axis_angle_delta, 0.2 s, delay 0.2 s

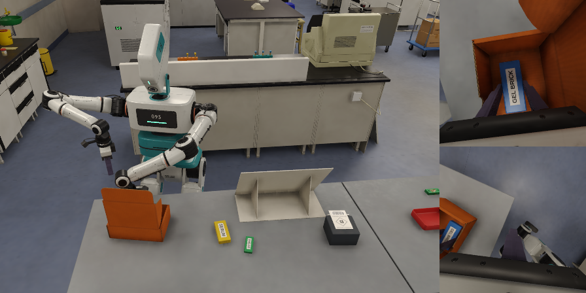R 310 -210 142, 0 0 -100, -86 -50 0, 0. L 495 14 21, -2 24 -97, 100 6 0, 57. Base. Camera 1526 520 1164, -83 -12 -55, -15 99 1

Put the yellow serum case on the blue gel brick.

right position: 0.0 0.0 0.0
left position: 0.0 -0.3 1.2; rotation: -0.62 -0.71 -0.32 0.1; gripper: 7.1
base: 0.0 0.0 0.0
